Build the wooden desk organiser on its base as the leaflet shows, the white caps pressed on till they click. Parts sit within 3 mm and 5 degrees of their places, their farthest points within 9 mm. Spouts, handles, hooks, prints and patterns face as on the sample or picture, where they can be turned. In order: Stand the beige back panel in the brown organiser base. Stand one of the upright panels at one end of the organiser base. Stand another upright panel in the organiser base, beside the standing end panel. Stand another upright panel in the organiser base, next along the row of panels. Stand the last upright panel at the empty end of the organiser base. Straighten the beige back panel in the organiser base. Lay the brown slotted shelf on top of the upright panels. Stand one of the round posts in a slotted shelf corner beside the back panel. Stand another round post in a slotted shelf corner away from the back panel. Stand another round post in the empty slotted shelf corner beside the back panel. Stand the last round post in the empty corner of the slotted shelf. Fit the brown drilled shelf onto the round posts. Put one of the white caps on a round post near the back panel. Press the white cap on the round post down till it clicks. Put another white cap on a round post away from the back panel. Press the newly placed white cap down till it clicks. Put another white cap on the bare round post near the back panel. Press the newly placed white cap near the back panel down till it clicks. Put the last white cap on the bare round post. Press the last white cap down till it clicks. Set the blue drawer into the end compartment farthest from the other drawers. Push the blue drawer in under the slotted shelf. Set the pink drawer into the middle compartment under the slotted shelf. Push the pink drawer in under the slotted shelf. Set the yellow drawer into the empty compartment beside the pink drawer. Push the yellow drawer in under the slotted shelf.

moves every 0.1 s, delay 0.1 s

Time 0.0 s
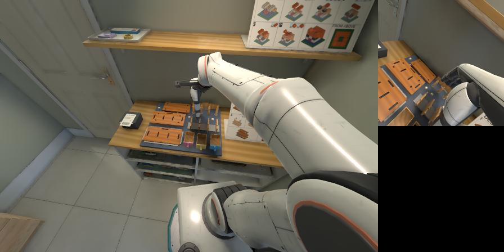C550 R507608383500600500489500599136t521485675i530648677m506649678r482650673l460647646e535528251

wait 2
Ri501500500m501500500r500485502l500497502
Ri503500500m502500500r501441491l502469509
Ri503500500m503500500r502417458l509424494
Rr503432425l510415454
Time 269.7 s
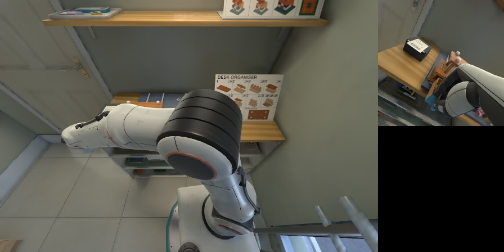C550 R412638350502599511505489599000t521554677i534576678m509576678r486561580l469559572e502532277

R500499509
R498499504501500500500
R498499502501499500500
R501499503501498500500
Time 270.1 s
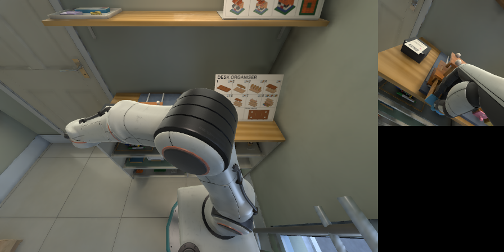C550 R412638354502599511505489599000t521555677i534576678m509576678r486561580l469559572e501533279

R504499505500496500500
R505500506500496500500
R505500508500496501500
R504500509500497501500
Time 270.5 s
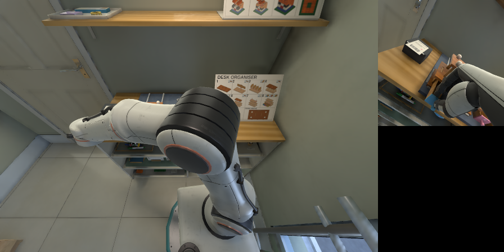C550 R412638356502599511501489599000t521555677i534576678m509576678r486561580l469559572e502533279

R504499507
hold
R501499500501500500500
hold
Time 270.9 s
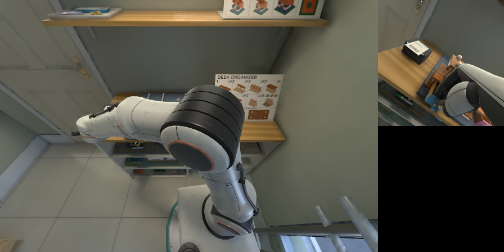C550 R414639359501599511498489599000t521555677i534576678m509576678r486561580l469559572e503532280

hold
Rt500506498i499497499m500496498
R501499500t500501500i500499500m500499500
R501499501503500500500t500499500i500501500m500501500
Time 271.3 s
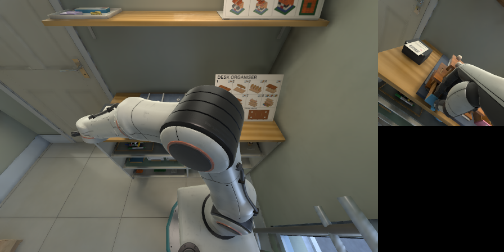C550 R413639359501599512498488599000t521554677i534576678m509576678r486561580l469559572e503532280

R502498503508500500500t500499500i500502500m500502500
R502498504515501501500t500498500i500503500m500502500
R501498505519502502500t500498500i500503500m500503500
R500498504516501501500t500497500i500503500
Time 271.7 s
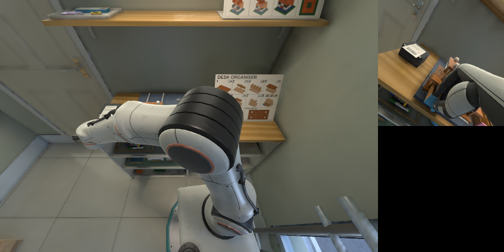C550 R414638361501597524499476597005t521552677i534579678m509578679r486561580l469559572e502533279

R500497503511501501500m500503500r500500501l500500501
R501494499506503502500i500501500
R502491494502505503500
R501493487501511506500t500502500r500499502l500499502
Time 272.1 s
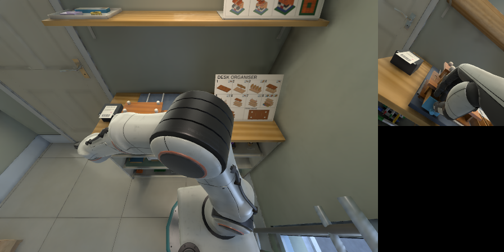C550 R414636363500592540502460592011t521549677i534582678m509581679r486561580l468559573e500533278

R501500480501517509500m500500499r500500505l501497506
R501506475502522511500t500502499r500498508l501498504
R501508473503525513500r500499504l501498507
R500516478504526513500r500500503l501499506
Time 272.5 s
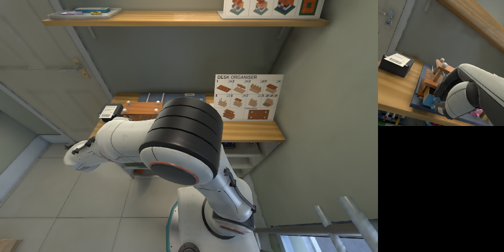C550 R414636356497590543529460587009t521551677i534582678m509581678r486560586l469557578e495535276

R500523485505526512500r500500503l501499505
R500524494505522509500
R500519502504516506500r500500503l501500501
R501511512502509504500r500499502
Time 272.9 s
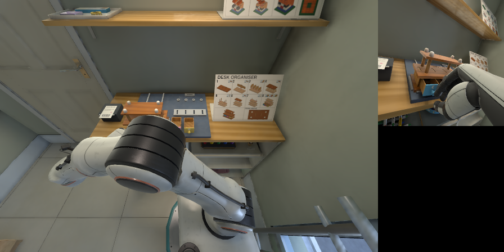C550 R413644349498586551564462566009t521551676i534582678m509581678r486559590l470555584e481544276

R501503521r500499502l500500501
R501499527
R500499526500500500500r500499502
R501499520r500499501
